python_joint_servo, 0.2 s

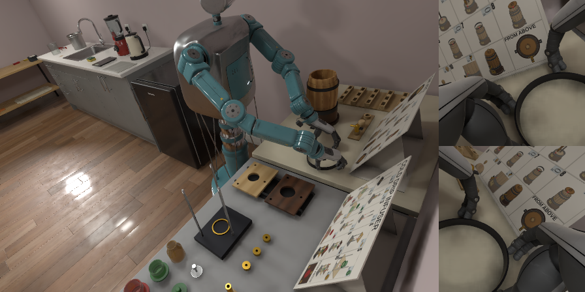R joints 58 21 -52 37 81 -45 -30, 628 -204 780, -10 18 -98, 88 47 0, 60, tips 13 9 124, 23 84 125, 6 84 125. L joints 65 -14 -94 38 26 -56 99, 578 -84 779, 6 -20 -98, -95 -31 0, 61, tips 13 -8 125, 23 -85 125, 6 -84 125. Torso joints 326. Base. Camera 825 -1023 1575, -55 59 -60, 81 54 -21
right.servo_j([1.015, 0.360, -0.903, 0.654, 1.405, -0.778, -0.517])
right.gripper.move(0.060)
right.move_thumb(0.013, 0.009, 0.124)
right.move_index(0.023, 0.084, 0.125)
right.move_middle(0.006, 0.084, 0.125)
left.servo_j([1.136, -0.248, -1.632, 0.666, 0.452, -0.972, 1.726])
left.gripper.move(0.061)
left.move_thumb(0.013, -0.008, 0.125)
left.move_index(0.023, -0.085, 0.125)
left.move_middle(0.006, -0.084, 0.125)
torso.move(0.326)
base.move(0.000, 0.000, 0.000)

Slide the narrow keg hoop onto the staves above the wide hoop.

right.servo_j([1.011, 0.359, -0.905, 0.661, 1.403, -0.777, -0.509])
right.move_thumb(0.016, 0.009, 0.125)
right.move_index(0.024, 0.084, 0.125)
right.move_middle(0.006, 0.085, 0.126)
left.servo_j([1.134, -0.262, -1.631, 0.646, 0.452, -0.962, 1.724])
left.gripper.move(0.060)
left.move_thumb(0.015, -0.009, 0.125)
left.move_index(0.024, -0.084, 0.125)
